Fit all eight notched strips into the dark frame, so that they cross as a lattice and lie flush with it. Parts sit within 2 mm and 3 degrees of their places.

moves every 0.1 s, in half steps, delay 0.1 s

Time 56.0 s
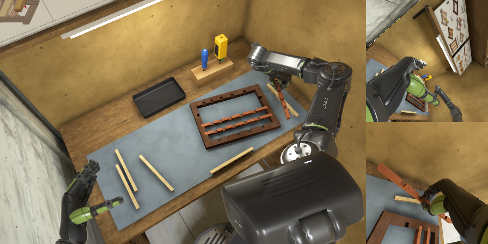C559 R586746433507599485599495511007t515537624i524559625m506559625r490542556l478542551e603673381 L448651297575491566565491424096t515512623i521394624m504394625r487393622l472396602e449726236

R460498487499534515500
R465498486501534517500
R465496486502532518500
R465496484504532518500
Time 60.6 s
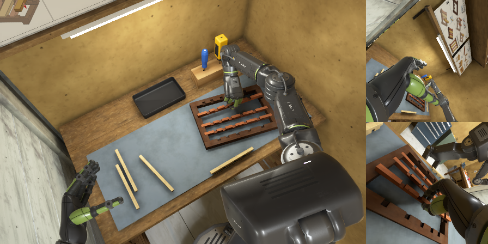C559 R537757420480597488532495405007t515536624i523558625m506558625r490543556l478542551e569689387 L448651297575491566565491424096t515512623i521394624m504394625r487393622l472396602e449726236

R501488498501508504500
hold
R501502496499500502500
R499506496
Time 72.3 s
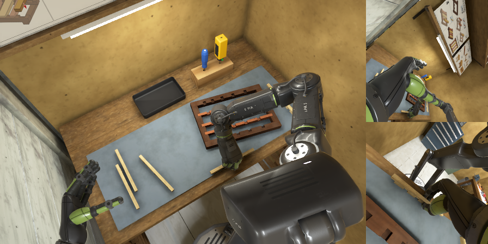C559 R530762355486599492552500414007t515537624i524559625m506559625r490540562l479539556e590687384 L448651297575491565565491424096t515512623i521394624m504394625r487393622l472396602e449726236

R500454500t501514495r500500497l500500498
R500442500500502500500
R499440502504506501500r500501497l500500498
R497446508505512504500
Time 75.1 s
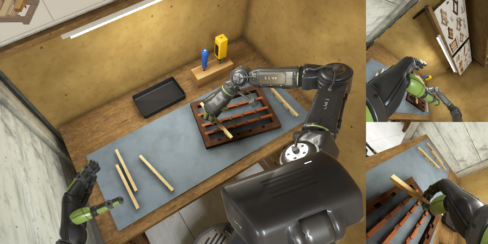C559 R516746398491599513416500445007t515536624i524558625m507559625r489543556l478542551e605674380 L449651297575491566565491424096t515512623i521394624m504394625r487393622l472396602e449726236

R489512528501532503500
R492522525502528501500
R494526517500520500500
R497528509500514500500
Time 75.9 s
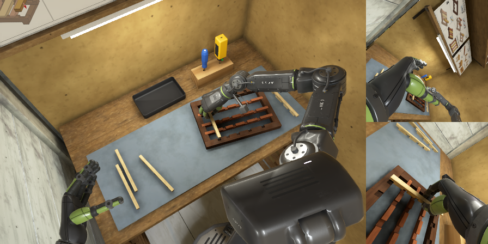C559 R513755406494599515405499470007t515536624i524558625m507559625r489543556l478542551e602677381 L448651297575491566565491424096t515512623i521394624m504394625r487393622l472396602e449726236

hold
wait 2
R501504498498502506500
R503512499494502511500
R504512499
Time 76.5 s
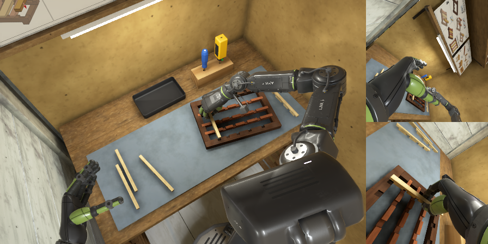C559 R514756406491599514405496471007t515536624i524558625m507559625r489543556l478542551e603677381 L448651297575491566565491424096t515512623i521394624m504394625r487393622l472396602e449726236

R501508498
R501504498502500501500
hold
R503498497
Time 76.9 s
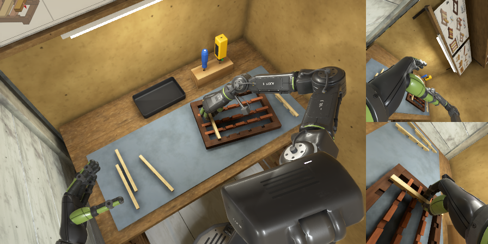C559 R514758406489599513405493471007t515536624i524558625m507559625r489543556l478542551e602678381 L448651297575491565565491424096t515512623i521394624m504394625r487393622l472396602e449726236

R503500499502500501500
R501502498
hold
hold
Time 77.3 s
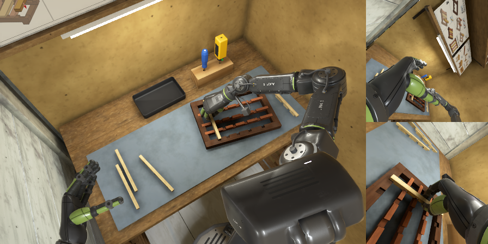C559 R514758406489598514405493471007t515536624i524558625m507559625r489543556l478542551e603678380 L449651297575491565565491424096t515512623i521394624m504394625r487393622l472396602e449726236

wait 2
R499500497
R498502499
R500504500
R501504498
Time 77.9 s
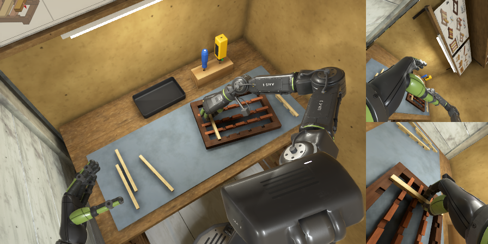C559 R514759406489598514405493471007t515536624i524558625m507559625r489543556l478542551e602679381 L449651297575491565565491424096t515512623i521394624m504394625r487393622l472396602e449726236

hold
R501500496
R501500496
R501500496
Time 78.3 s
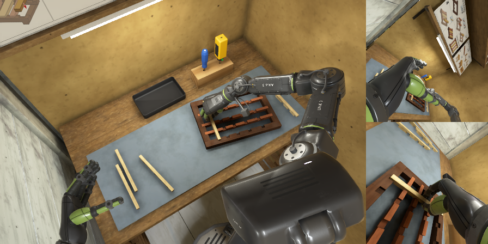C559 R514760406489598514405493471007t515536624i524558625m507559625r489543556l478542551e602679381 L449651297575491565565491424096t515512623i521394624m504394625r487393622l472396602e449726236

R501500496
R501502498
R501502498
R501504498
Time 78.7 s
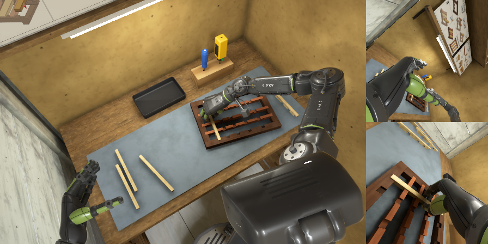C559 R514761406489598514405493471007t515536624i524558625m507559625r489543556l478542551e602679381 L448651297575491565565491424096t515512623i521394624m504394625r487393622l472396602e449726236

R501504498
R501504498
hold
hold
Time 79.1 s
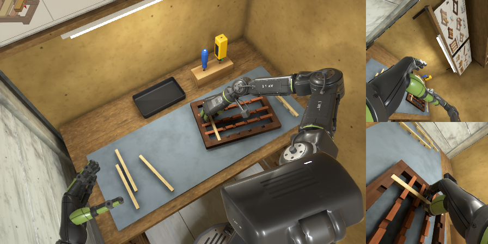C559 R514762406489598514405493471007t515537624i524558625m507559625r489543556l478542551e601680381 L449651297575491565565491424096t515512623i521394624m504394625r487393622l472396602e449726236

hold
R501500498t501507498i499496499m500496498
Rt499500500i500499500m500499500
Rt500498500i500502500m500502500
Rt500498500i500503500m500503500
hold
Ri500501500
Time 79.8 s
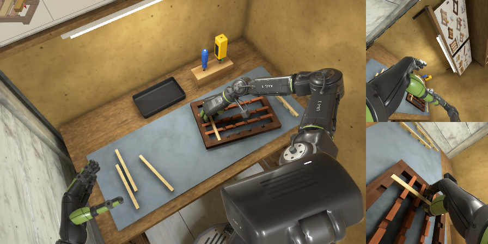C559 R514762406489598514405494470011t515534624i524560625m507561625r489543556l478542551e601680381 L448651297575491565565491424096t515512623i521394624m504394625r487393622l472396602e449726236

Rt500498500r500499502l500499501
Rr500498506l501498505
R499494497r500499504l500499503
R501486498r501497504l501499505
R501474498r501498504l500500503
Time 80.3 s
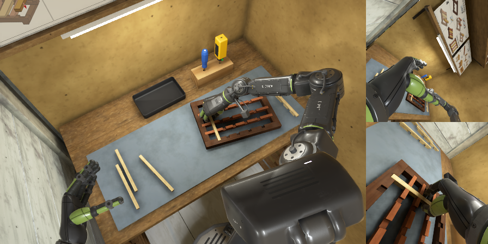C559 R514762406489598514405493471015t514532624i524562625m507562625r490542560l478541555e602679381 L448651297575491565565491424096t515512623i521394624m504394625r487393622l472396602e449726236

R501458498l501500502
R497444495r500500502l500500502
R489442484498498499500r499501502l501499502
R476446471496498499500t501498500i500502500m500502500
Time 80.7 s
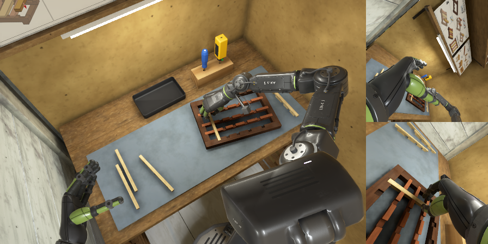C559 R514752406489598514405493470015t514532624i524562625m507562625r490540564l478540558e604675380 L449651297575491565565491424096t515512623i521394624m504394625r487393622l472396602e449726236

R459462452496496499500
R448478436495494496500r500500501e475506513
R438490426493494496500t500499500
R435494423492494497500
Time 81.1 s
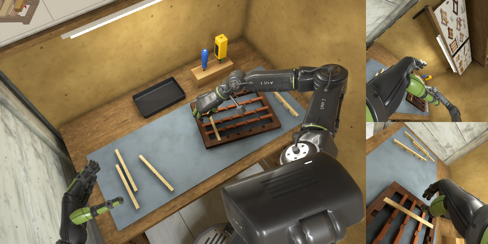C559 R506746396490599510406494468018t515530624i524563625m507564625r490540566l479539559e601676381 L449651297575491566565491424096t515512623i521394624m504394625r487393622l472396602e449726236

R435498419492494497500
R434496421493494496500
R434496421493494496500
R434498421493494496500
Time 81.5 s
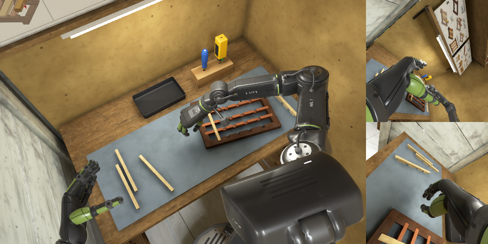C559 R491745379493600504407495464019t515530624i524564625m507564625r490540566l479539559e590682385 L448651297575491566565491424096t515512623i521394624m504394625r487393622l472396602e450726236

R435498423495494496500
R436498421494492498500
R436498421492492497500
R433496423493494496500e413520496
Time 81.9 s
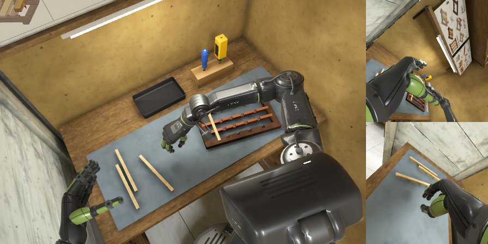C559 R476745362496600499409496459019t515530624i524564625m507564625r490540566l479539559e574689387 L448651297575491565565491424096t515512623i521394624m504394625r487393622l472396602e449726236

R433496423493494496500e410516491
R434498421493494496500e413526481
R436498421495494496500e417554464
R435498423495494496500e420572448
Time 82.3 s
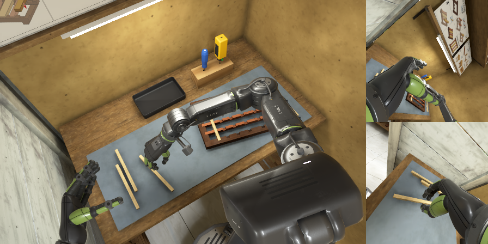C559 R461745345500600494411497454019t515530624i524564625m507564625r490540566l479539559e554694384 L448651297575491566565491424096t515512623i521394624m504394625r487393622l472396602e450726236

R435502423493494496500e419562441
R437506424493494496500e420538443
R441516430495494496500e429522449
R449526438496496499500
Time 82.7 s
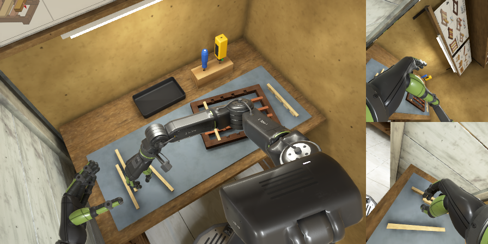C559 R447746327505599489413499450019t515530624i524564625m507564625r490540566l479539559e536706372 L448651297575491565565491424096t515512623i521394624m504394625r487393622l472396602e450725236

R464532456498498499500
R480534472498498499500
R491528489
R501518498
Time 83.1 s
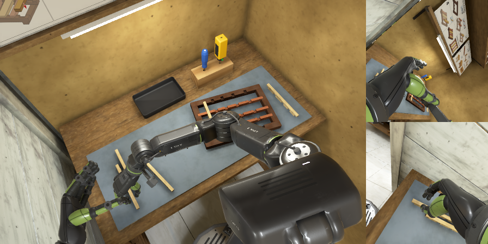C559 R438753317507599487415499448019t515530624i524564625m507564625r490540566l479539559e526710364 L448651296575491565565491424096t515512623i521394624m504394625r487393622l472396602e450726236

R504508501
hold
hold
hold
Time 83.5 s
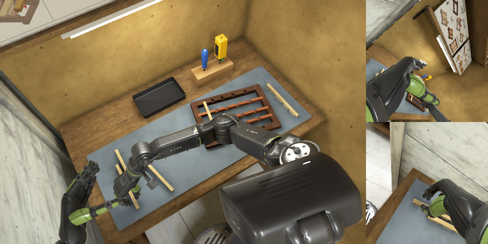C559 R438756317507599487415499448019t515530624i524564625m507564625r490540566l479539559e526711363 L448651297575491565565491424096t515512623i521394624m504394625r487393622l472396602e450726236

hold
hold
hold
R504498501
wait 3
R504506501
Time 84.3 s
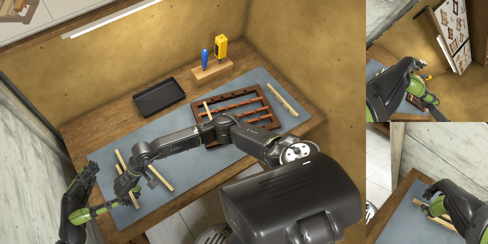C559 R438756317507599487415499448019t515530624i524564625m507564625r490540566l479539559e526711363 L448651297575491565565491424096t515512623i521394624m504394625r487393622l472396602e450726236

R504516501
R504522499
R503520499
R503516499
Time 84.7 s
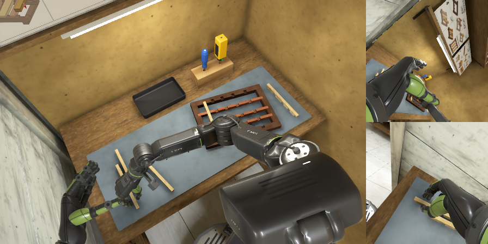C559 R438760317507599486415499448019t515530624i524564625m507564625r490540566l479539559e527712362 L448651297575491565565491424096t515512623i521394624m504394625r487393622l472396602e450726236

R503512499t500504500i500496500m499496500
R503506499
R502502501t500504500i500495500m500496500
Rt500504500i500495500m500496500
